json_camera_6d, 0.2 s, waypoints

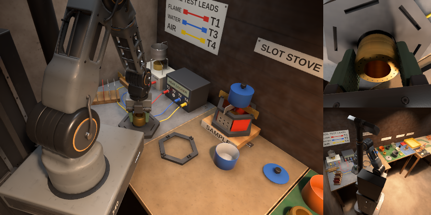R -90 38 872, -5 79 61, 100 2 5, 52. Base. Camera 1485, 4 -79 -62
{"arm": {"position": [-0.090, 0.038, 0.872], "rotation": [-0.024, -0.616, 0.787, 0.999, 0.022, 0.047], "gripper": 0.052}, "base": [0.000, 0.000, 0.000]}

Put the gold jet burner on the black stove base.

{"arm": {"position": [-0.090, 0.042, 0.875], "rotation": [-0.024, -0.616, 0.787, 0.999, 0.021, 0.047], "gripper": 0.040}, "base": [0.000, 0.000, 0.000]}
